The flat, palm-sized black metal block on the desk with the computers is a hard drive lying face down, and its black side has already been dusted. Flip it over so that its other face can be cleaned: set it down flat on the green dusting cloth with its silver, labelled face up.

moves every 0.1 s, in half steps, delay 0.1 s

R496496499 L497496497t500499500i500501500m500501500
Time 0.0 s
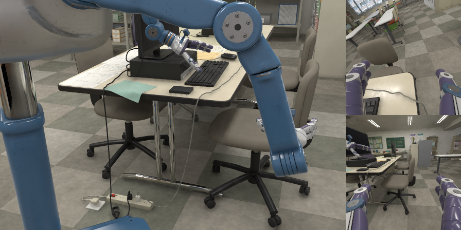C523 R577605478527506596596499473126t500425646i512574647m488574647e527527432 L530589609586549486465538414126t500575645i512426647m488426647e451482609

L490504502507502504500t500495500i500505500m500505500
L486510503516504509500i500505500m500505500
L482516508527508515500t500495500i500505500m500505500
L476522511536512520500t500496500i500504500m500504500
L471526514542516526500t500497501i500503501m500503501
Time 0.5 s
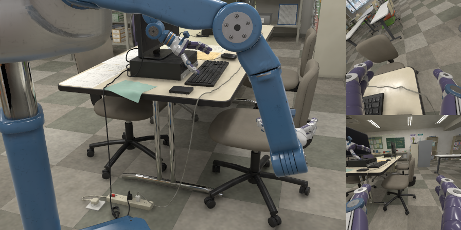C523 R577605477527506596596499473126t500425646i512574647m488574647e526527432 L527592611581558490458547422120t500569646i512432647m488432647e451481608

R494496497 L467530518546518530500t500486503i500511502m500511502
L464530521552520532500t500497501i500504501m500504501
L462530522551522534500t500487502i500511502m500511502
L464528527548526534500t500502499i500499499m500499499
L467528529545528534500t500506498i500494498m500494498
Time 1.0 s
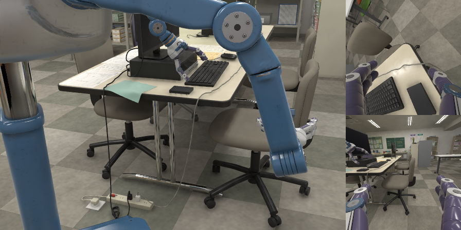C523 R577605477527506596596499473126t500425646i512574647m488574647e526527432 L519601617562578507432559456099t500558648i512442649m488442649e453478605

L470528532542528534500i500492498m500492498
L473528535541526533500
L477526533536526531500t500502499
L480526530532526530500
L477526533532528530500
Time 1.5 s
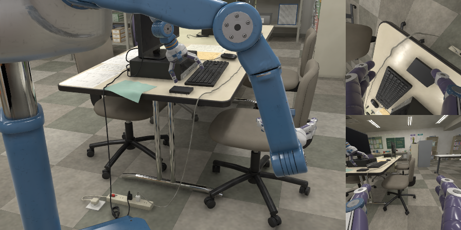C523 R577605477527506596596499473126t500425646i512574647m488574647e526527432 L513609627542587524410544496114t500566646i512435647m488435647e458480601

L473530535531528532500
L471530533526526530500
L474530530524524530500
L475528526521522528500
L477530522519520523500
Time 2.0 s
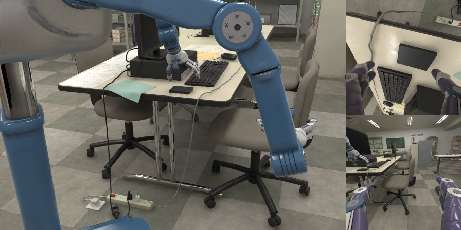C523 R577605477527506596596499473126t500425646i512574647m488574647e526527432 L509617636526589537405517526115t500566645i512435647m488435647e462487599

L478532515515514517500
L480532503507506510500
L483524498504502504500
hold
hold
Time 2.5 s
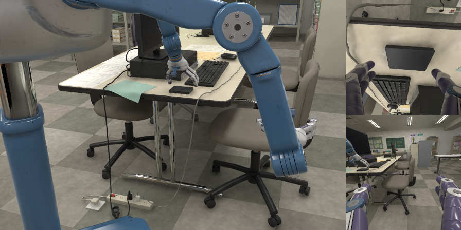C523 R577605477527506596596499473126t500425646i512574647m488574647e526527432 L508624640520589542407504536115t500566645i512435647m488435647e465496598

hold
hold
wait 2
L481498493
hold
hold
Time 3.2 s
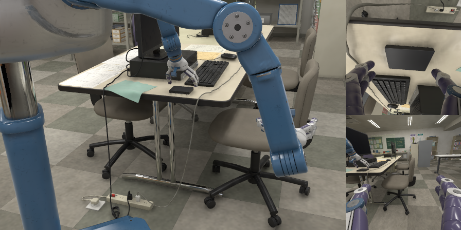C523 R577605477527506596596499473126t500425646i512574647m488574647e526527432 L507624640520589542407504536115t500566645i512435647m488435647e465496598

hold
L484500496
L481504496
L480508498
L480508498
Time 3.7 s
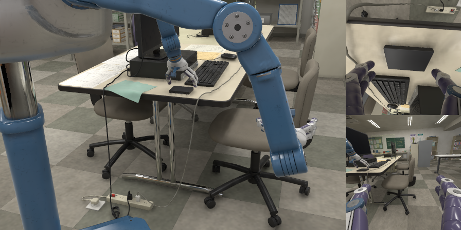C523 R577605477527506596596499473126t500425646i512574647m488574647e526527432 L507625640520589542407504535115t500566645i512435647m488435647e465497598

L481506496
L481506496501498499500
L480508498
L480508498
L481508496
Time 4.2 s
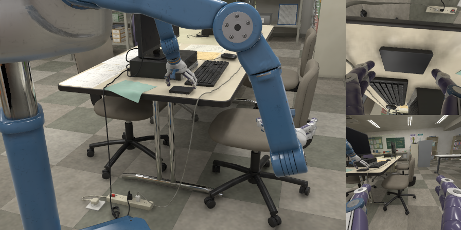C523 R577605477527506596596499473126t500425646i512574647m488574647e526527432 L506627641520588542406505535115t500566645i512435647m488435647e465499598

L484508496
L486508495
L486508495
L484510493
L484510493
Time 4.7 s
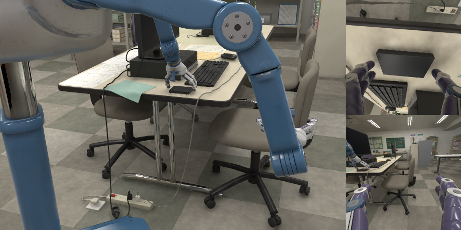C523 R577605477527506596596499473126t500425646i512574647m488574647e526527432 L506630642520588542406505535115t500566645i512435647m488435647e465501598

L484508493
L484506493
L483504495
L483498495
hold
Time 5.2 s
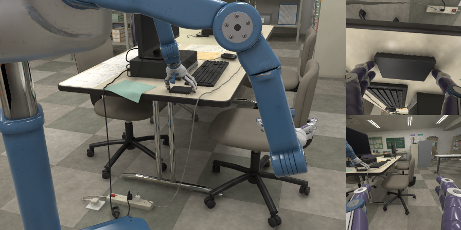C523 R577605477527506596596499473126t500425646i512574647m488574647e526527432 L506632641520588543406504535115t500566645i512435647m488435647e466504598

hold
hold
hold
hold
Lt500494500i500504500m500504500
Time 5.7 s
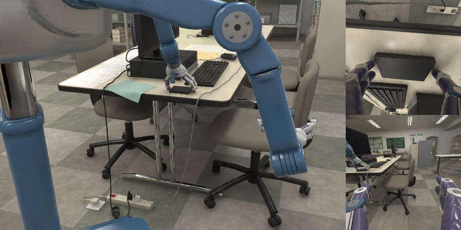C523 R577605477527506596596499473126t500425646i512574647m488574647e526527432 L506632641520588542406505535115t500567645i512435647m488435647e466504598

L484496493503500500500
Lt500494500i500504500m500504500
Li500504500m500504500
L484498496i500504500m500504500
Lt500499500i500504500m500504500
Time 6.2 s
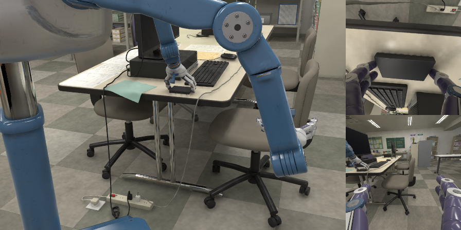C523 R577605477527506596596499473126t500425646i512574647m488574647e526527432 L506632641520588543406504535103t500560645i512440647m488440647e466503598

Lt500498500i500504500m500504500
Lt500497500i500504500m500504500
Lt500497500i500505500m500504500
Lt500501500i500499500m500504500
Li500499500m500505500
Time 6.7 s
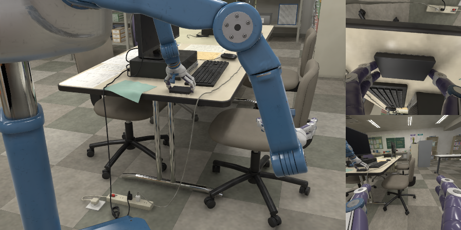C523 R577605477527506596596499473126t500425646i512574647m488574647e526527432 L506632641520588543406504535097t500558645i512444647m488445647e466503598

Lt500486501i500510501m500509501
Lt500477501i500518501m500516501
Lt500481501i500515501m500513501
L486498495500500500500t500480500i500518500m500514500
Lt500479499i500520500m500511500
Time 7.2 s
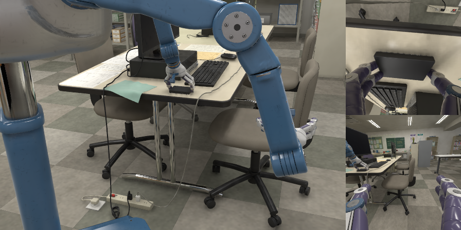C523 R577605477527506596596499473126t500425646i512574647m488574647e526527432 L505631641520588543406505534091t500556646i512444647m488451647e466503598

Lt500477499i500521500m500512500
R496496499 Lt500476499i500522500m500513500
R493496502t500505500i500494500m500494500 L486498495
R480496509503494491500t500512500i500488500m500488500 L484490496t500475498i500524499m500515499
R464496521504486481500i500489500m500489500 L486476495
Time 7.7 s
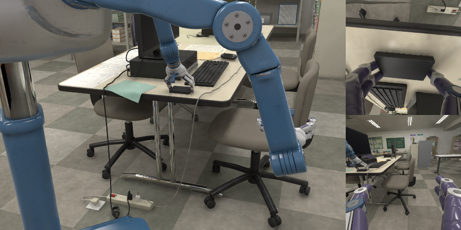C523 R577605478527505596596498473125t500428646i512570647m488570647e526527432 L506631641520588543406505534091t500555646i512444647m488451647e466503598

R447496536506478473500t500510499i500490499m500490499 L487458488501506501500t500473498i500525499m500516499
R433494544510472466500t500507500i500489500m500489500 L485444472503514503500
R421496552512466459500t500506500i500489500m500489500 L483438445503528503500t500471498i500527499m500518499
R415496558513464454500t500506500i500488500m500488500 L481442421502542504500
R413496561514464456500t500506500i500489500m500489500 L480458402503554503500t500469498i500528499m500519499
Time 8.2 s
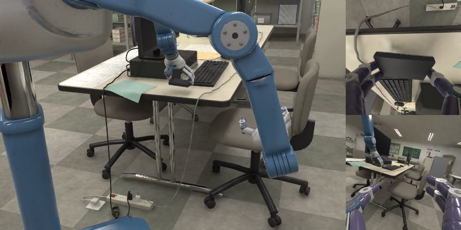C523 R561604490503493600595470495092t500442646i512552647m488552647e525533439 L505619634526588540412504548090t500555645i512445647m488451647e464491598

R414496559514464456500t500507500i500489500m500489500 L478476392501560501500
R415498561516462454500t500508500i500488500m500488500 L474488385500562500500t500467497i500529498m500521498
R415500561517462453500t500509500i500488500m500488500 L473492386499562499500
R415502561516462454500t500509500i500488500m500488500 L471494385497562497500t500465496i500531498m500522498
R420502559517464456500t500509500i500495500m500495500 L471496388494560495500
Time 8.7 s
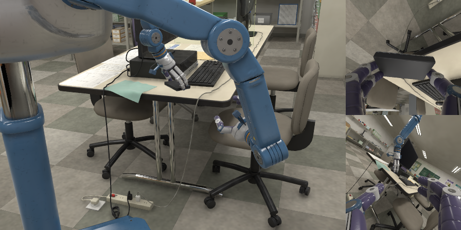C523 R539605507465486593572433517064t500454646i512535647m488535647e523538452 L500614604543588522450503586090t500555646i512445647m488452647e465481594

R418502560518462454500t500509500i500496500m500496500 L470496383493562493500t500463496i500532498m500524498
R420502559517462456500t500512500 L470494383494562492500
R423502559519462457500t500503499i500495499m500495499 L470492383494562492500t500462495i500534497m500525497
R424504557519464457500t500514497i500487497m500487497 L468492388493562493500t500461494m500526497
R422506556520464458500t500505499i500496499m500496499 L468494391491560492500
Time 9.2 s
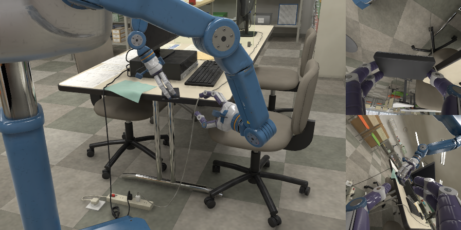C523 R519607523431493572532408522045t500466645i512528646m488528646e520538467 L493612574551585492503508600090t500555645i512445647m488452647e469482588

R427504555517466461500t500514497i500493498m500493498 L467494398491558492500
R433504547515470467500t500498501i500507501m500507501 L469492410491552492500
R442502541512478473500 L472492424493542493500
R453500530507488484500i500507502m500507502 L480496443494532495500
R464498518503496494500t500497501 L486498459496522496500
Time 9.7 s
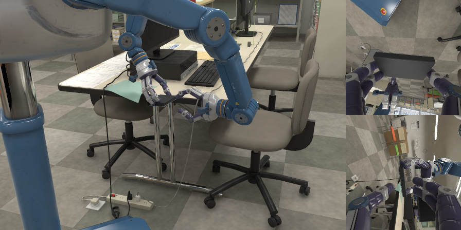C523 R502610536415508552498401512038t500472645i512527646m488527646e515534482 L485610551546581465546512588090t500555645i512445647m488451647e474484579

R478496506 L491498478497512497500
R489494500500500500500
R494494497 L496500496499502499500
hold
hold
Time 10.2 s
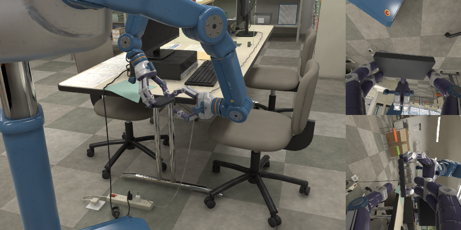C523 R499610538414509551497401512042t500470645i512529647m488529647e514533485 L484610547545580460554512584090t500555645i512445647m488451647e476485576

hold
hold
L496498496
R493492496
hold
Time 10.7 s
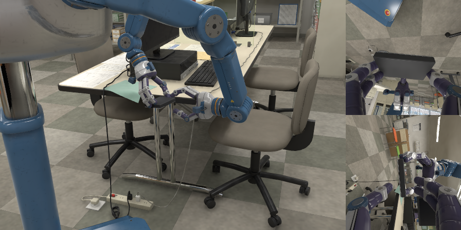C523 R499610538414509551497401512042t500470645i512529647m488529647e514533485 L484610547545580460553512584090t500555645i512445647m488451647e476485576

R494494497 L496498496
hold
hold
R482496505t500505500i500495500m500495500
R469500512501502499500
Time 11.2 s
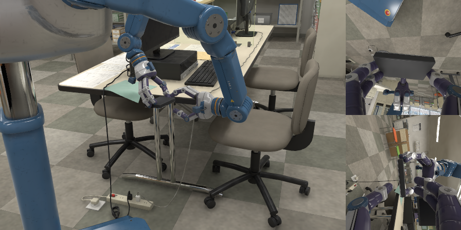C523 R499610538414509551497401512042t500470645i512529647m488529647e514532485 L484610547545580460553512584090t500555645i512445647m488451647e476485576

R458502518t500505500i500495500m500495500
R455502518501502499500t500505500i500494500m500494500
R461502515t500505500i500495500m500495500
R468500511t500505500i500494500m500494500
R482498505t500505500i500494500m500494500 Lt500460495i500535497
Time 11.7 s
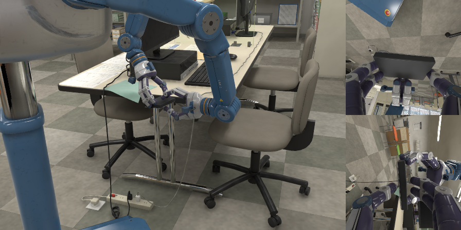C523 R490612543415509552496401511025t500478645i512521647m488521647e512531489 L484610547545580460553512584090t500555645i512445647m488451647e476485576

R490496502t500505500i500494500m500494500
Rt500505500i500494500m500494500
Rt500505500i500494500m500494500
Rt500505500i500494500m500494500
Rt500506498i500495498m500495498
Rt500518491i500485493m500485493
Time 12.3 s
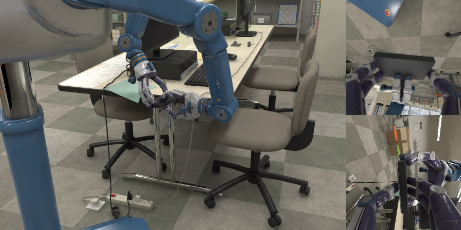C523 R489612544415509552496401511012t500485646i512513648m488514648e511531490 L484610547545580460553512584090t500555645i512445647m488451647e476485576

R494496497t500529482i500477487m500476487
Rt500532480i500474486m500474486
Ri500474486m500473486
Lt500470498i500527499m500520498
Lt500490501i500509501m500507500
Lt500501500i500499500m500499500
Lt500503500i500497500m500497500
R497494497499502501500 Lt500505499i500495500m500494500
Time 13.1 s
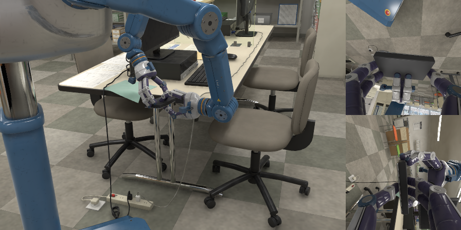C523 R489612543415509552496401511008t500487645i512512646m488512647e511532490 L484610547545580460553512584093t500556645i512443647m488451647e476485576

R496494499482504510500 Lt500513499i500487500m500484500
R496494499461504524500 Lt500510500i500489500m500486500
R494494497439506536500 L496500496500500503500t500505500i500497500m500489499
R494496497424508546500 Li500504500m500497499
R496494499414510551500 L497500497501500501500
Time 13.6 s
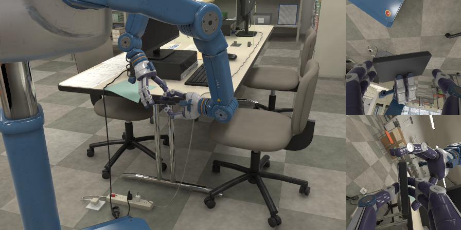C523 R489612543415509552517412544008t500487645i512512646m488512647e511531490 L484610547544580460553513584117t500567645i512432647m488435647e476485575

R496494499410510555500 L497500497501500501500m500501500
R496494499407510555500 Lt500499500
R494496497404510558500 L496498496500500503500
R494494497407512555500
R494494497405512557500 L496498496501500501500
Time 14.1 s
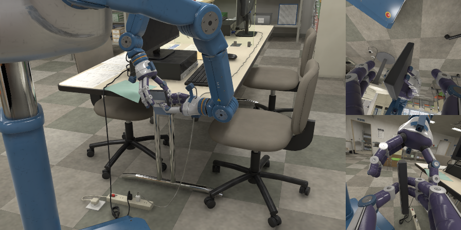C523 R489612543415509552551489585008t500487645i512512646m488512647e511531490 L484610547542582461553513584113t500566645i512435647m488435647e476484573

R496494499405510557500 L496500496501500501500
R496496499405510557500 L496500496500500503500
R496496499407510555500 L497498497
R496494499407512555500 L497498497501500501500
R494494497411510554500 L496498496501500501500
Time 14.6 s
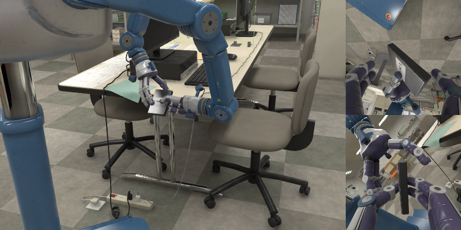C523 R489612543415509552538578549008t500487645i512512646m488513647e511531490 L484610547541583461553513584113t500565645i512435647m488435647e477483572

R494494497417510551500
R496496499432508540500 L496500496499500501500
R496496499451506528500 L497500497
R496496499474502516500 L497500497500500500500
hold
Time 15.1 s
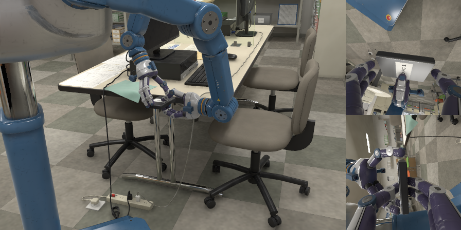C523 R489612543415509552505599490008t500487645i512512646m488513647e511531490 L484610547540584462552513584113t500565645i512435647m488435647e477482570

R494494497
L496498496
hold
hold
Lt500495501i500504500m500505500
L497500494
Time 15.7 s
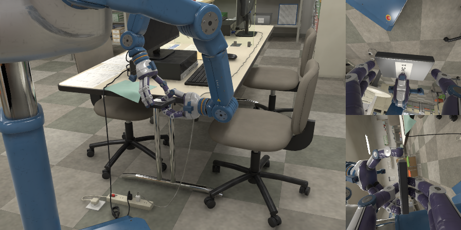C523 R489612543415509552504599489008t500487645i512512646m488513647e511532490 L484609547540584462552513584113t500565645i512436647m488435647e477482570

Lt500496500i500504500m500505500
Lt500498500i500504500m500505500
Lt500498500i500504500m500505500
Lt500503500i500504500m500505500
Li500504500m500505500
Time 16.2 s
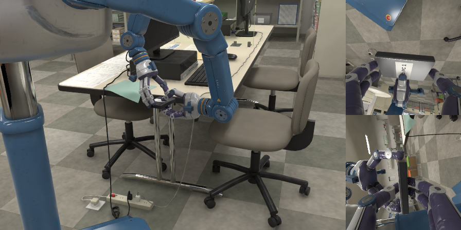C523 R489612543415509552504599489008t500487645i512512646m488513647e511532490 L484610547540584462552513584100t500560646i512443647m488444646e477482569

Li500505500m500505500
Lm500505500
Li500499500m500505500
Li500499500m500505500
Lm500505500
Lm500506500
Lm500505500
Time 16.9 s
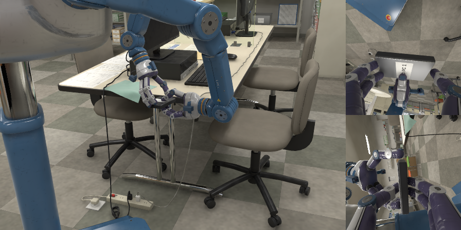C523 R489612543415509552504599489008t500487645i512512646m488513647e511532490 L484610547540584462552513584099t500563646i512443647m488453646e477482569

Lt500487501i500507501m500507500
Lt500473500i500517501m500517499
Lt500461497i500528499m500527497
Lt500460495i500531498m500530495
Rt500524488i500480491m500479490 Lt500460494i500533497m500533494
R496494499500502500500t500508496i500493497m500492497
Rt500499500i500501500m500501500
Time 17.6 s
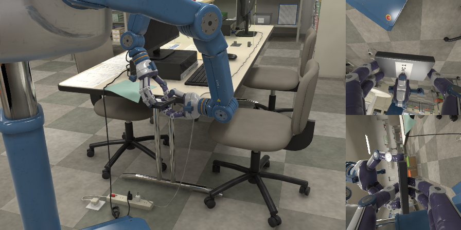C523 R489612543415509552504599489008t500487645i512512646m488513647e511532490 L484610547540584462552513584090t500556646i512445647m488453647e477482569

Rt500497500i500503500m500503500
R497494497t500495500i500504500m500504500
R505494491t500482500i500517499m500517499
R517494485i500517499m500518499 L493498496
R526492478t500488501i500512500m500512500 L482500502
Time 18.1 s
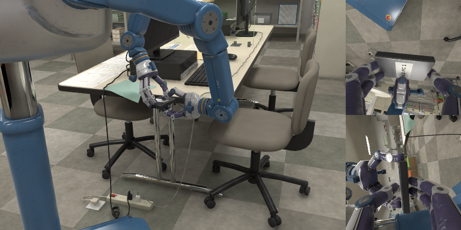C523 R490612543415509553504599489022t500480645i512519647m488519647e512531490 L484610547540584462552513584089t500556645i512446647m488453647e477482569

R533490474t500496500 L469502515500498500500
R537490472 L463506539500488500500
R537490472 L461508565503476500500
R532490478m500499500 L464512590504460501500
R525490479 L471514610506448503500
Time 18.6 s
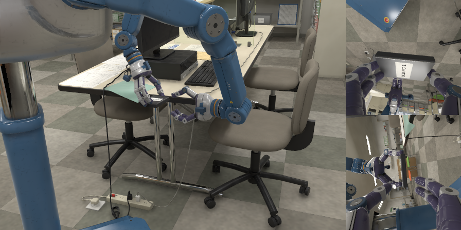C523 R500611537415509553504599489046t500468645i512531647m488532647e515532484 L478611555543584467545512589089t500556645i512446647m488453647e469485590

R518492481 L475514622507442501500
R512492484 L475512625507440501500
R503492491 L473510625507442501500
R497492494 L470506628507442501500
L467502628508442500500
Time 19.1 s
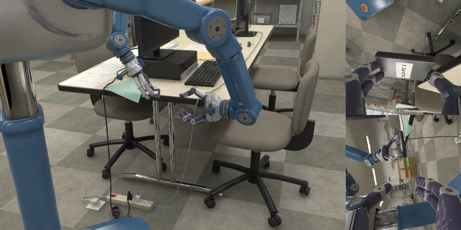C523 R506610533415509552504599489046t500468645i512531647m488531647e516534480 L473615587552585495497508600089t500556645i512446647m488453647e436491620

L464500628507444498500
L463498630507444498500
L460496630506444500500
L457494624506446500500
L454492624506448497500
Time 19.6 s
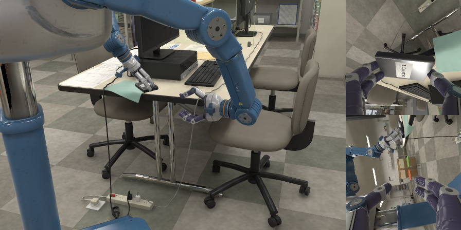C523 R506610533415509552504599489046t500468645i512531647m488531647e516534480 L465618620547585524449504586089t500556645i512446647m488453647e406496628

L447492623506450497500
L440494619504450498500
L434500605503456497500
L431508591500462497500
L433514571499472499500
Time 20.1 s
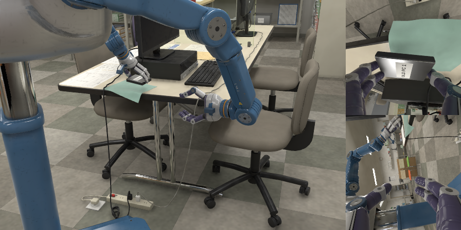C523 R506610533415509552504599489046t500468645i512531647m488531647e516534480 L453620651534583545417504555089t500556645i512446647m488453647e391500627

L445518547499480499500
L469512521
L490506502
L496498496499502501500
L494494497
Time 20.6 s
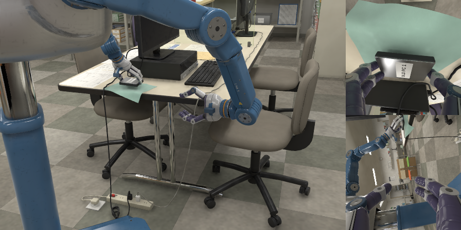C523 R506610533415509552504599489046t500468645i512531647m488531647e516534480 L444626663528583548410506542089t500556645i512446647m488453647e396502628

hold
hold
hold
hold
L492488500
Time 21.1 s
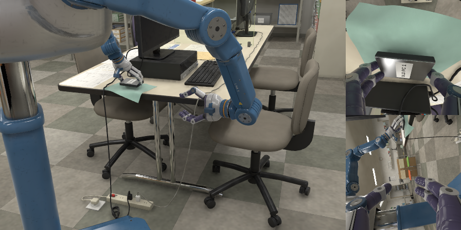C523 R506610533415509552504599489046t500468645i512531647m488531647e516534480 L445627662528584547410506543089t500556645i512446647m488453647e398501628

L493486502
hold
hold
hold
L493492499
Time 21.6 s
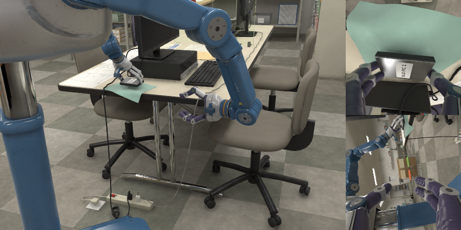C523 R506610533415509552504599489046t500468645i512531647m488531647e516534480 L445627663528584547410506543089t500556645i512446647m488453647e397501628

L493496499501500501500
L493498499
L493500499
L494502500
L494502500
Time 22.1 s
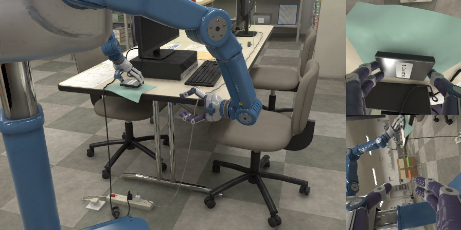C523 R506610533415509552504599489046t500468645i512531647m488531647e516534480 L445628663527583548410505543089t500556645i512446647m488453647e401502628

L494502497
L494502497
L494502500
L494500500
L494500500
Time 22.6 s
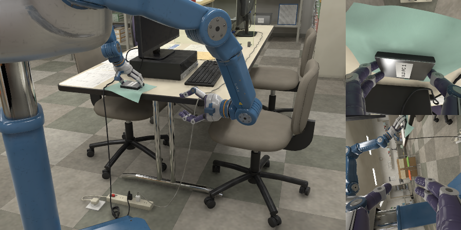C523 R506610533415509552504599489046t500468645i512531647m488531647e516534480 L445631663528583548410505543089t500556645i512446647m488453647e407503628

L494502500
L493502499
L494494500
L493494499
hold
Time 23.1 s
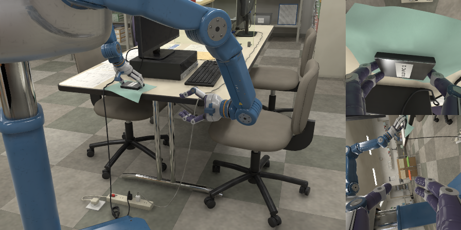C523 R506610533415509552504599489046t500468645i512531647m488531647e516534480 L445631662528583548410506543089t500556645i512446647m488453647e408503628

hold
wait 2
Lt500471499i500523500m500524497
Lt500492501i500507501m500507500
Lt500501500i500499500m500499500
L493494502t500503500i500497500m500496500
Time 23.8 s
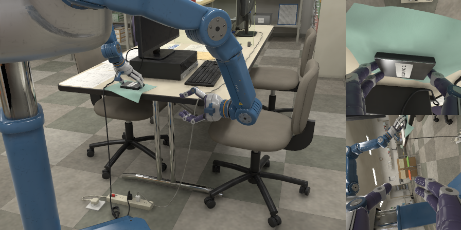C523 R506610533415509552504599489046t500468645i512531647m488531647e516534480 L445631662528583548410506543090t500556645i512445647m488453647e408503628

L493492502t500505499i500495500m500493500
L493490502t500517499i500483500m500480500
L493486499t500512500i500486500m500480500
L493482499t500506500i500494499m500487499
L489478503i500503500
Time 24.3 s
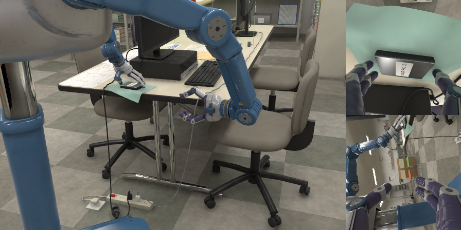C523 R506610533415509552504599489046t500468645i512531647m488531647e516534480 L445630662528583548410505543121t500571645i512429647m488436647e406503628

L487476505501500501500i500503500
L494468500
L507456493
L523444475500496500500t500499500
L538436456497494500500
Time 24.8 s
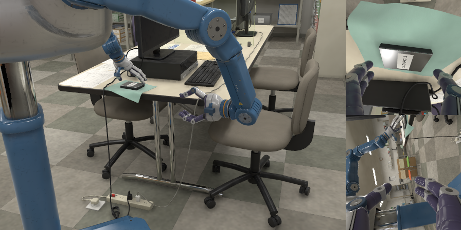C523 R506610533415509552504599489046t500468645i512531647m488531647e516534480 L446625662527583548410504543121t500570645i512432647m488432646e396501628

L543440439496496502500
L540448431493496502500
L532456434493496502500
L524460443493498502500
L513466454493498502500
